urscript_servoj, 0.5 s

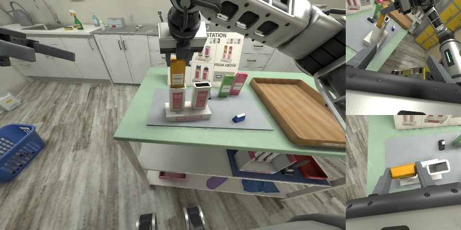R joints 99 26 -74 103 -113 99 73, 508 -73 254, 59 -2 -81, -2 -100 1, 51. L joints 52 54 -13 100 -48 90 -19, 397 204 323, -2 -94 -33, -93 -10 34, 110. Torso joints 380. Camera 120 -10 405, 69 -8 -72, -12 -99 0
servoj([1.7348, 0.4570, -1.2983, 1.8055, -1.9708, 1.7318, 1.2715]) # right
rq_move(136) # right
servoj([0.9141, 0.9475, -0.2239, 1.7430, -0.8394, 1.5659, -0.3398]) # left
rq_move(0) # left
set_torso([0.380])

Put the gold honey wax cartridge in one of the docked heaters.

servoj([1.6069, 0.4922, -1.3806, 1.8920, -2.0998, 1.6461, 1.3441]) # right
rq_move(161) # right
